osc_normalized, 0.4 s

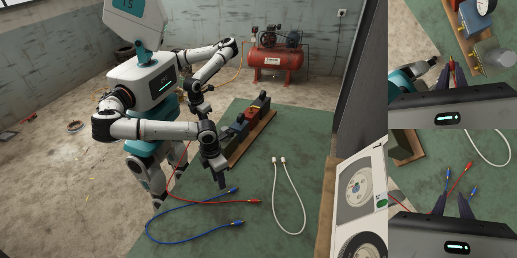R 540 -269 137, 7 11 -99, 81 -59 -1, 34. L 322 44 119, 8 19 -98, 92 -39 0, 16. Base. Camera 824 -806 853, -45 66 -60, 87 49 -11

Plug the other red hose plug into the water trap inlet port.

[0.287, 0.161, -0.151, 0.038, -0.059, -0.460, 0.47, 0.000, 0.000, 0.000, 0.000, 0.000, 0.000, 1.00, 0.000, 0.000, 0.000]
